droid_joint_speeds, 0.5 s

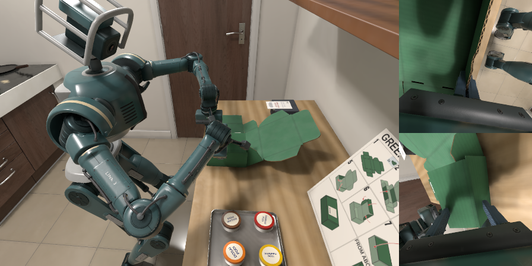R joints 56 40 -53 107 90 -73 59, 447 -51 874, 4 67 -74, -3 -74 -67, 76. L joints 87 35 -94 113 86 -85 -15, 395 101 814, -1 -1 -100, -100 4 1, 3. Torso joints 289. Base. Camera 453 -740 1417, -10 82 -57, 100 8 -6

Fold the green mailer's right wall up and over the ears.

[0.00, -0.01, -0.01, 0.00, -0.01, -0.01, 0.00, 0.31, 0.00, -0.01, 0.00, 0.00, -0.01, 0.00, 0.02, 0.80, 0.000, 0.000, 0.000, 0.000]
